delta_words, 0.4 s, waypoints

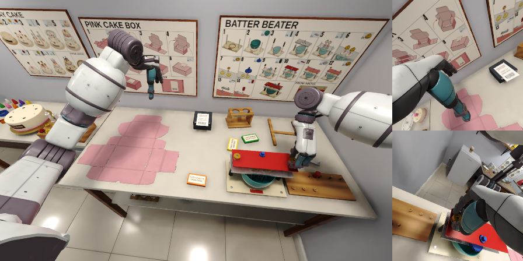R 414 553 350, 1 100 0, -25 0 -97, 19, tips 22 38 153, 34 77 154, 9 77 154. L -199 401 665, 0 100 0, -12 0 -99, 119, tips 21 13 152, 30 -130 154, 6 -130 154. Base. Camera 748, 0 73 68, 100 0 0

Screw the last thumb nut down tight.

R up 1 near 1 cw 41 close 15t502516496i499493498m500495498 L near 1 B500500500
